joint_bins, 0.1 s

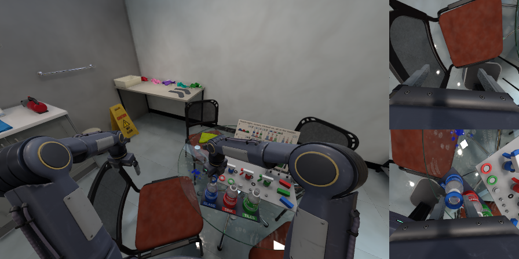R joints -24 38 5 92 -24 62 -1, 462 -30 187, 0 0 -100, 68 -74 0, 39. L joints 18 22 -6 90 -18 61 -16, 445 422 182, 0 0 -100, 0 -100 0, 110. Torso joints 478. Base. Camera 60 13 759, 81 11 -57, 13 -99 0

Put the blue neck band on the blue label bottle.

128 129 128 129 128 126 128 77 128 128 128 128 128 128 128 255 128 128 128 128
